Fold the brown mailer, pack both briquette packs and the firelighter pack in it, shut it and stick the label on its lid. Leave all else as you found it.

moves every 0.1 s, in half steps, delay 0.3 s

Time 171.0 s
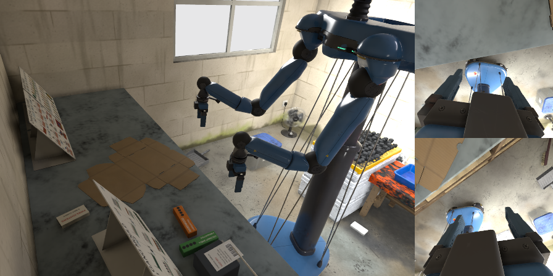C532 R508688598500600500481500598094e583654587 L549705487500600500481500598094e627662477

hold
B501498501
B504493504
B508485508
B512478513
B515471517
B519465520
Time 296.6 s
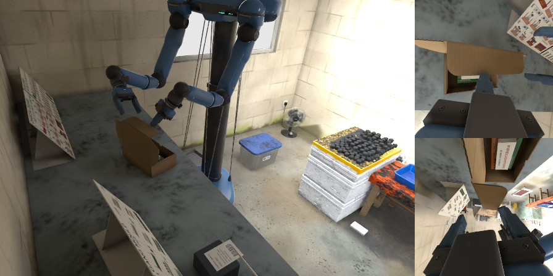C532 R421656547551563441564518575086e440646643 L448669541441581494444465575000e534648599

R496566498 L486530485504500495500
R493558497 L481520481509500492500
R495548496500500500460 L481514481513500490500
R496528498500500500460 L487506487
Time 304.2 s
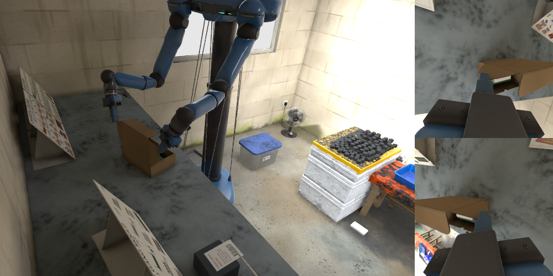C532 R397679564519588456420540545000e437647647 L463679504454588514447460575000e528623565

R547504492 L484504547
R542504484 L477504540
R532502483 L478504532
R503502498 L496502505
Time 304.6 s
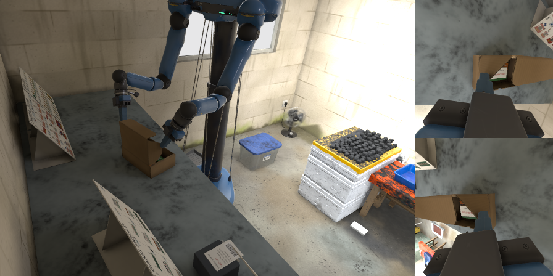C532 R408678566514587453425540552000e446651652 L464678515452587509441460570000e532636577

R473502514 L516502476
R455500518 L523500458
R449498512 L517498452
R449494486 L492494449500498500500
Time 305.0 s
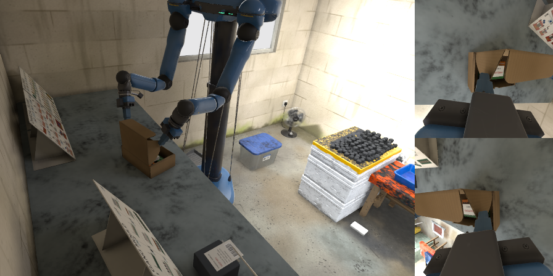C532 R411679565514587453425540552000e448652653 L462679519452587510441460570000e532638581

R455492462 L468490452
R472494449 L452492468
R492498449 L449498486
R512500458 L456500505
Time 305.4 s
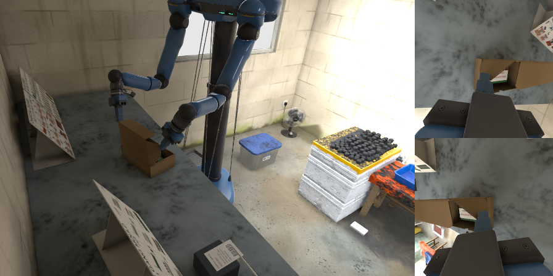C532 R400678564515587453425541552000e443650651 L463678508452587510440459569000e531632573

R525498468 L464500522
R531500474 L472500527
R527500479 L476500526
R518500484 L483502518
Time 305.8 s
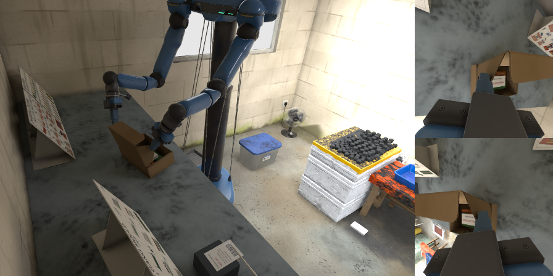C532 R399677554515587454425540552000e438646643 L453677506452587510440460569000e524623568

R513500490 L488502512
R516502504 L502504515
R521504520 L516506523
R530508533493500504500 L530510533494500506500
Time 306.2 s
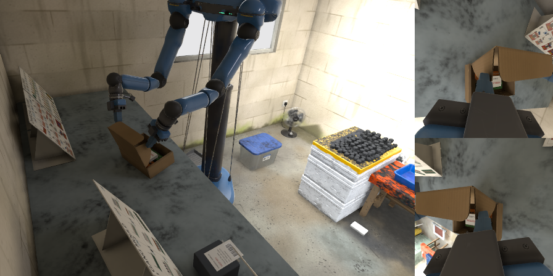C532 R404677550514587453425540552000e440645641 L448677511452587509440460569000e522625571

R536512539486500511500 L536512539487500513500
R538518540476500522500 L535518542476502522500
R536524539465500531500 L534522540466502532500
R535530537463498532500 L534528540464500534500
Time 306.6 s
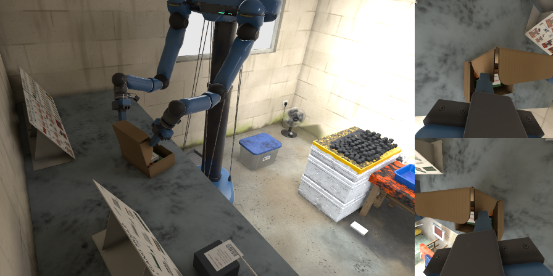C532 R410678555512586450424540551000e444649646 L452679516449586506441460571000e526633576

R535534537467500530500 L533532539467500530500
R531540535481500519500 L530540533480500517500
R529546532493500507500 L528546530493500507500
R522548524498500501500 L522548524
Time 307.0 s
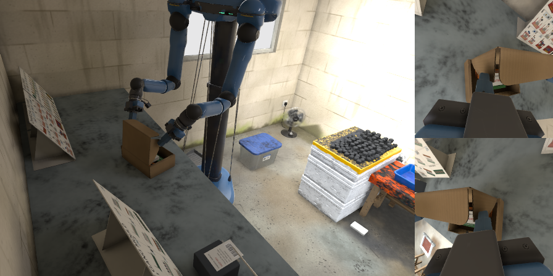C532 R417683563495572431416534541000e460657667 L460684525432572487450467580000e541650596

R517544520 L517544520
R509526511 L511526510
hold
R501500502
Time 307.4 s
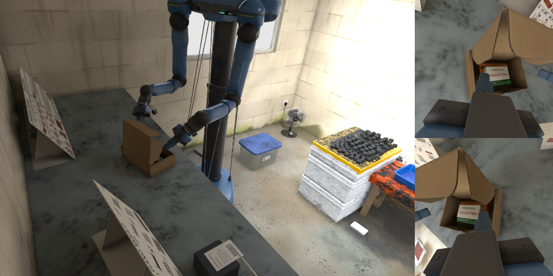C532 R423693570491567427414531540000e468658681 L466693531428567483452469582000e550655609

hold
R495498503 L502498496
R473494517 L520494471
R447486532500502500500 L537486445500502500500
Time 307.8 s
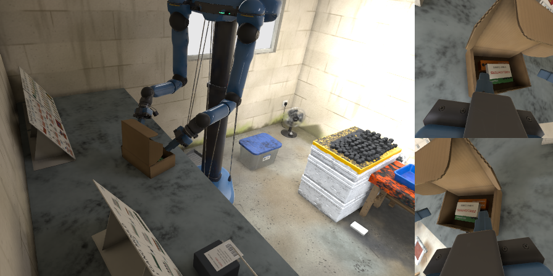C532 R424695571491567427414531540000e469657683 L467695532428567483452469582000e551655610

R430470535 L541470428
R425456527502502499500 L534456425503502498500
R442458505513500490500 L510458443513500487500
R461466482524500478500 L486466462523500477500
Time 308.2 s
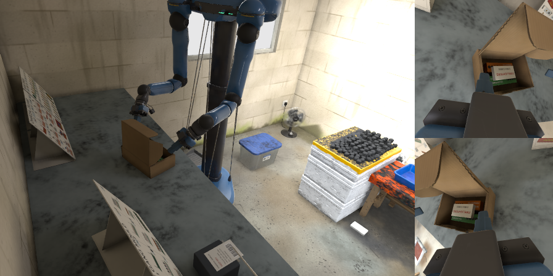C532 R416693576490567427414532540000e470657683 L472693524428567484453469582000e551654606

R469470472528500473500 L475470471527500474500
R471470471529500475500 L472470470528500473500
R471472459528500476500 L460472468527500474500
R473474444526500477500 L446474465524500478500
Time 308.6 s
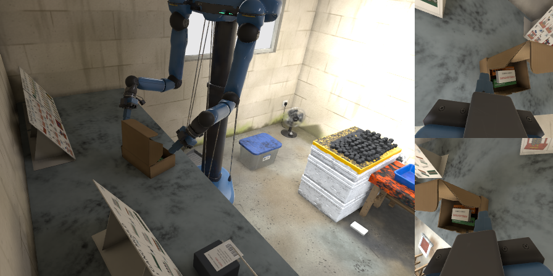C532 R405684575498576435418536544000e461657673 L473684512436576493449465579000e545648591

R483480442520500483500 L444480478517500482500
R504488449509500492500 L449486501508500490500
R520494460 L458496519
R529494471 L467496527
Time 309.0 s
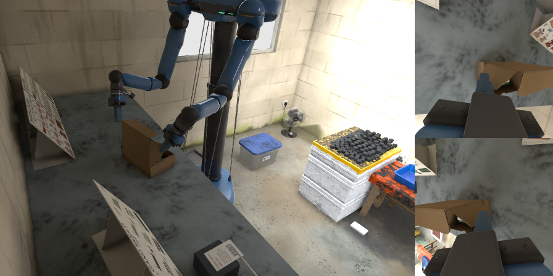C532 R398679565512586451425540552000e444651653 L463679505450586509443460571000e532632572

R530496477 L476496529
R528498481 L480498524
R522500482 L480500521
R520500483 L479502520
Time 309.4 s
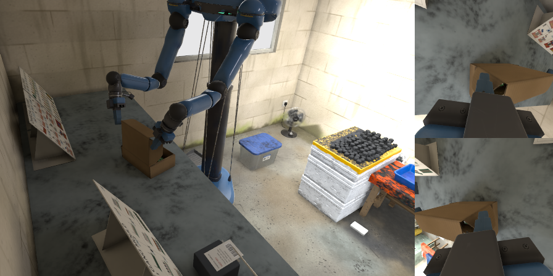C532 R402678556514587453425541553000e441648645 L454678509453587510441460570000e525626570

R516502488 L485502514
R514502492 L490502511
L490502511
hold
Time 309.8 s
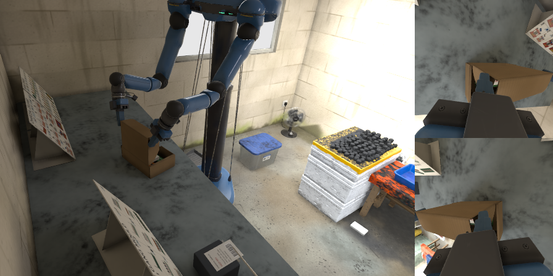C532 R406678553513588454426540554000e442647644 L451678513453588509441461570000e524628573

hold
R519504500 L497504518
R528506511 L508508528502502503500
R540514523492498502500 L517514539498502508500
R545522528486498508500 L524522546491504512500
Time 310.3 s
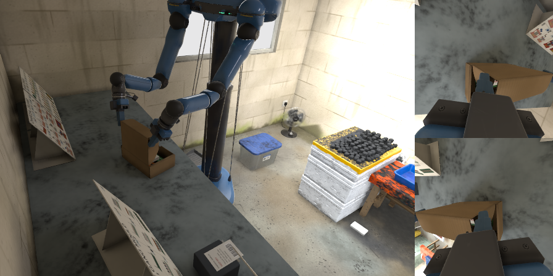C532 R406678553512588454426539554000e443647644 L451678513453588509440461570000e524629573

R547530530476496519500 L525530548479504522500
R545536529466496528500 L524538546469504533500
R544544527464496529500 L523544545467504534500
R540550523467496527500 L518550541471502529500
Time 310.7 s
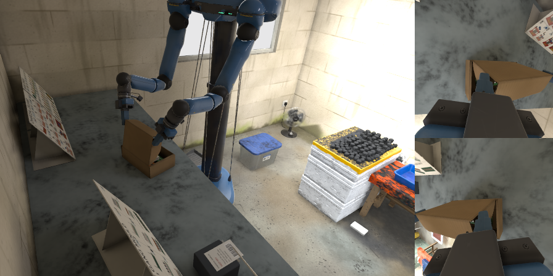C532 R411679559508585449424539552000e449652652 L456679518449586504442462572000e530638581

R535554519482496516500 L515554536484502519500
R533558515 L511558533
R527558509 L505558527503504501500
R522554505 L502554522
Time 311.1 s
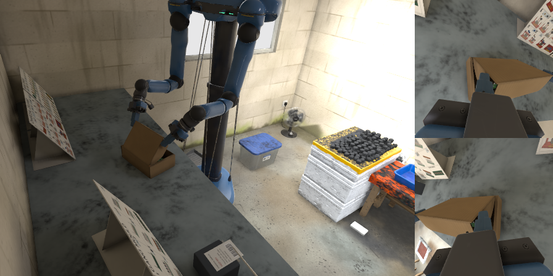C532 R419686567490569429415532543000e465658676 L463686527430570484450469581000e546653603

R516534500 L497534518
L492514514
R509504492
hold
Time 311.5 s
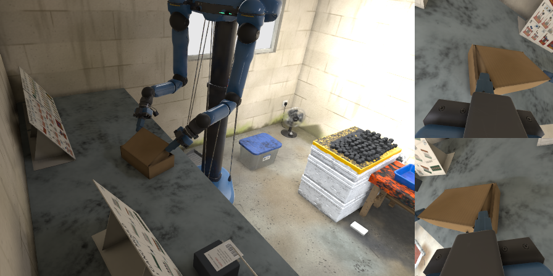C532 R423697571488567427414530542000e470657684 L467697531428567482451470582000e551655610

R505500492 L491502508
R490490503 L503490493
R472474512 L518476484
R455452499 L540464508505500492500
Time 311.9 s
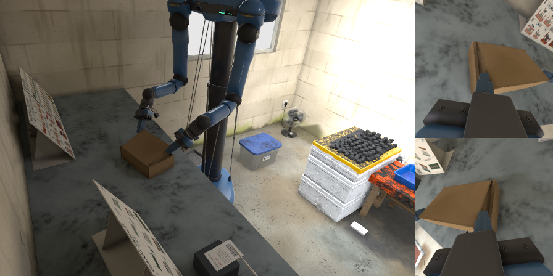C532 R424698572488568427414530542000e470657684 L468698531428567482451470582000e551655610

R453440477502500496500 L553460545509496480500
R472454458525502483500 L556458562511494477500
R493474446550504467500 L546460563511494479500
R500482439559504459500 L497476560506496487500
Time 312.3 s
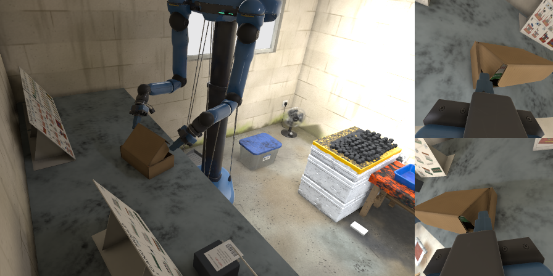C532 R417691572490568427414532541000e469658682 L474692532431571485450469581000e552655610

R508482436558504460500 L444492558
R542488430537504475500 L419498559
R571496431 L422496557
R555500459 L456496539
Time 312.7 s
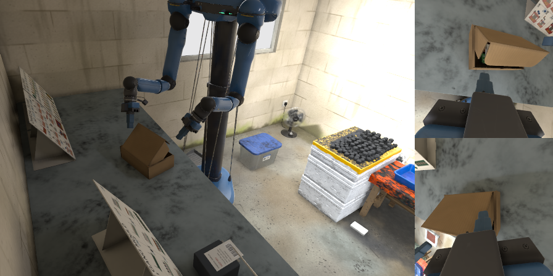C532 R415684560508589455424535555000e453654656 L477685546441580486443472577000e556657618

R523496488 L489496516
R505496501
hold
hold
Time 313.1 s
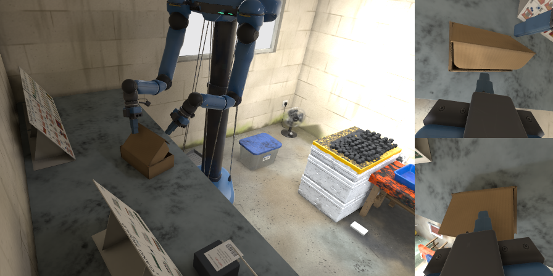C532 R425684548514593465427534560000e449647640 L464685555442580486443472577000e553657619

hold
R499502498 L499500498
R499502498 L499500498
hold
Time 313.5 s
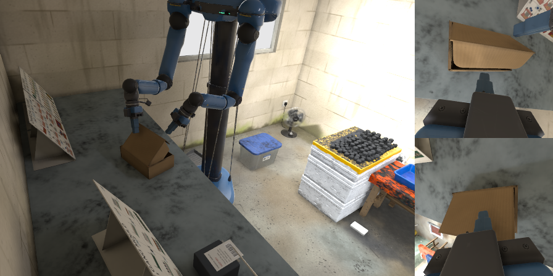C532 R426683548514592464427534560000e449647640 L464685555441580486443472577000e553657619

hold
R505516509 L488518484
R510530513 L476538472
R512528512 L479542478
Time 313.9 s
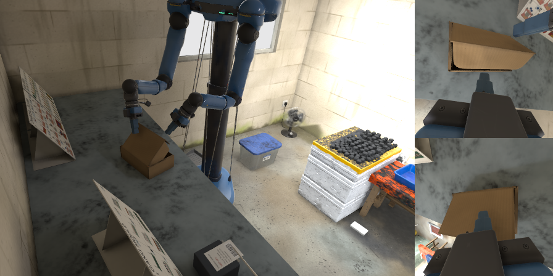C532 R425684548514592464427534559000e449647640 L464685555441580487443471577000e553657619

R511518510 L489538490
R510518513 L495536496
R510522513 L500536500
R511522510 L501532502
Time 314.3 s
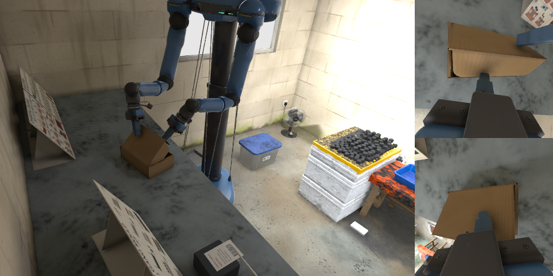C532 R427689550514592464427534559000e451649642 L460693551441580487443471577000e550656616

R508520509 L504528502
R507520507 L504524502
R507520507 L505522504
R506522506 L512512512
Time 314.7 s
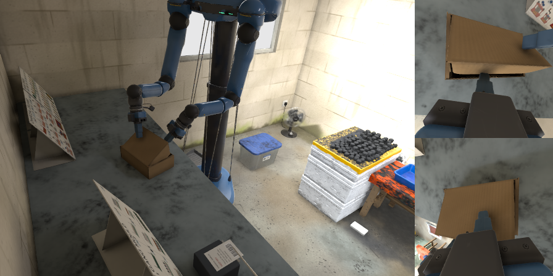C532 R429693552514592464427534559000e452650645 L460701551441580487444471577000e550656616

R506524506 L521500522
R506528506 L527482528
R504532507 L525470529
R503532505 L516480518
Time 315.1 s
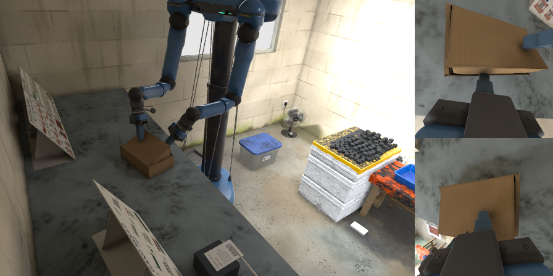C532 R431697553514592464427534559000e453651647 L462704553441580487443471577000e552657618

R501530502
R500524500
R500514500
R500488500
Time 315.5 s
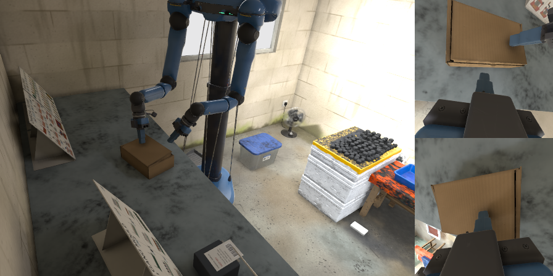C532 R432703555514592464427534559000e454652649 L467700558441580486443472577000e557657623

R500464500
R499468498
R500488500 L501498502
hold
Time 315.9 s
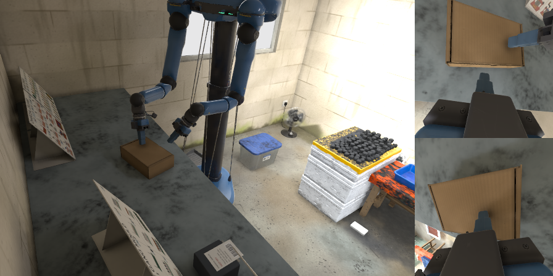C532 R432703555514592464427534560000e454652649 L467700558441580487443471577000e557657623

hold
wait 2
R501498502 L501498502
R503496501
hold
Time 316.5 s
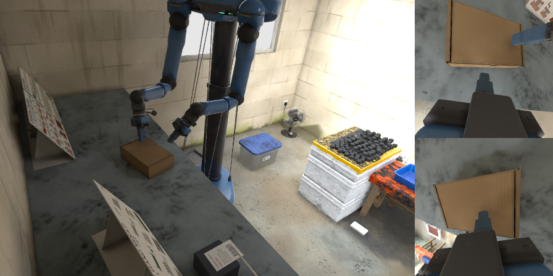C532 R432700555514592464427534559000e454652649 L467700558441580487443471577000e557657623

L501500502
hold
hold
R481502511512502509500 L490504457504496479500
R463504525525504518500 L482508413506490456500
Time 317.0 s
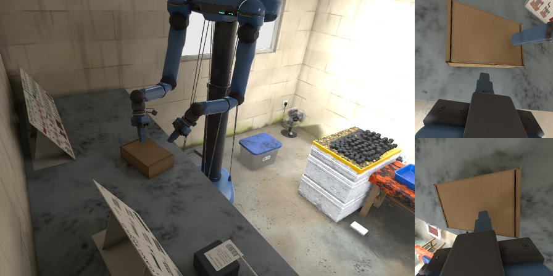C532 R432700555514592464427534560000e454652649 L467700558441580487443471577000e557657623

R456506527529504520500 L478506394507488449500
R455508525527504521500 L479506396506490449500
R460504522523504519500 L483500410506492456500
R469500521521504515500 L487496426503492463500
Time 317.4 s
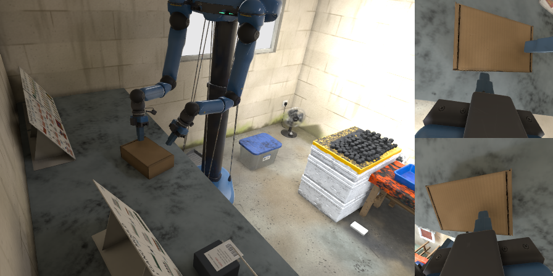C532 R428700558507596473426524563000e454651647 L465701549455588487437479575000e547655613

R476502522517504513500 L492500441502492468500
R487514513510502508500 L496512467500496481500
R498528504 L499526491
R500528500 L501530502500500500500
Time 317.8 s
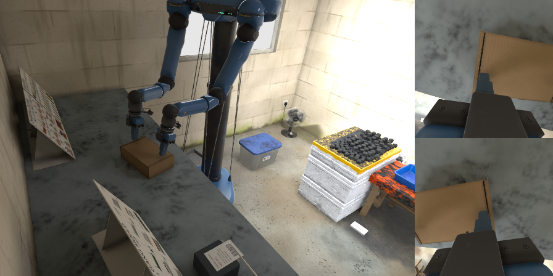C532 R419702562494599491426501568000e452649642 L461702528488599489428499570000e525642592

R500522500 L498522501
R500520500 L500522500
R500528500 L500528500
R500532500 L500534500
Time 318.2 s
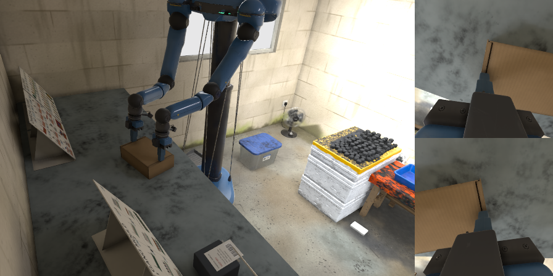C532 R418706564490599495427496568000e452649641 L461706524496599489427505568000e519635586

R500536500 L500538500
R498536501 L500538500
R498528501 L500530500
R498496501 L500498500
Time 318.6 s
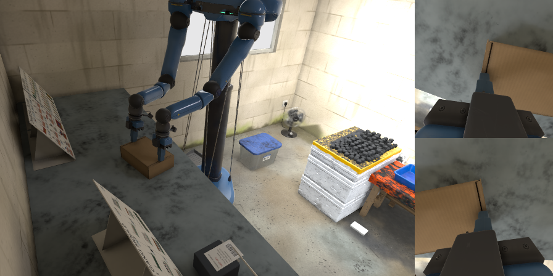C532 R418706564489599494427496568000e452648641 L460706524496599488427505568000e518634585

R498468501 L500470500
R499464498 L499466498
L502480503
hold
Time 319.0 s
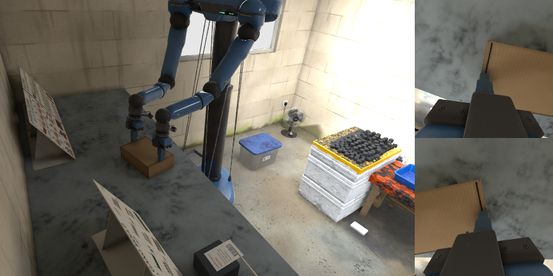C532 R418706564490599495427496568000e452649641 L461706525496599489427505568000e519635586

hold
hold
hold
R498504497 L497504495
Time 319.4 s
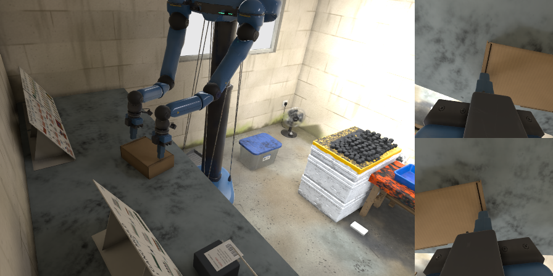C532 R418702564490599495427496568000e452649641 L460702525496599489427504568000e520636586

R498502497 L498502497
L499500498
hold
hold
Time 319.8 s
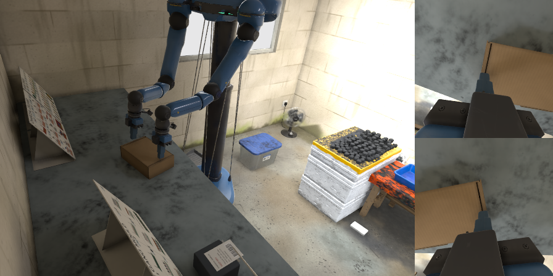C532 R417702564490599495427496568000e452649641 L460702524496599489427504568000e519636586

hold
B500500498
B501505492
B502512482
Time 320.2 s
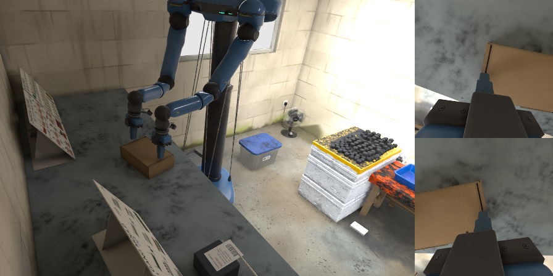C532 R417702564490599495427496568000e452648641 L460702524496599489427504568000e519635586

B504520470
B505528460
R503500498 B507535451
L503500498 B509540442
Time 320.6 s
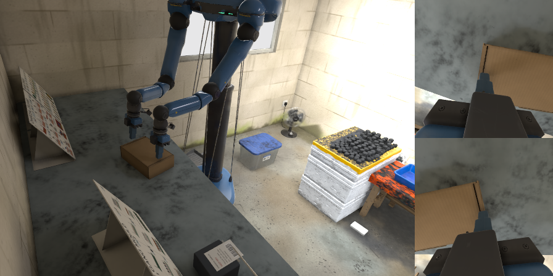C532 R416702565490599495429496570000e453648641 L457702524496599489429505570000e519635584

B510544435
B511547430
B512550425
B513551423
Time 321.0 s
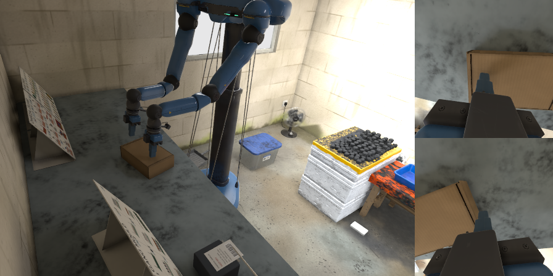C532 R413702573489599497440496580000e461648642 L448702526494599490440504580000e517635576

B513552423
B512551425
B511549428
B510545433
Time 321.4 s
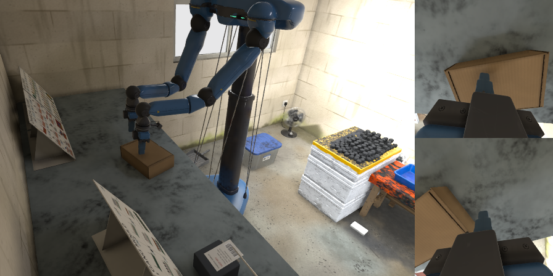C532 R410702585489599499460496592000e472648642 L433702531492599492460504591000e512635565

B509540440
B508535447
B507529457
B504522467
